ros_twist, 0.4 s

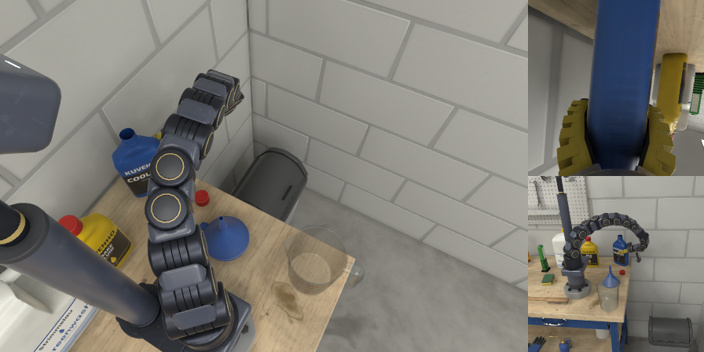R 247 337 115, -75 51 -41, -56 -83 -1, 53. Camera -33 -134 833, 44 25 -86, 49 -87 0

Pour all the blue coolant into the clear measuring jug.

twist: {linear: {x: 0.029, y: -0.029, z: 0.096}, angular: {x: 0.00, y: 0.01, z: -0.02}}
gripper: {position: 0.043}
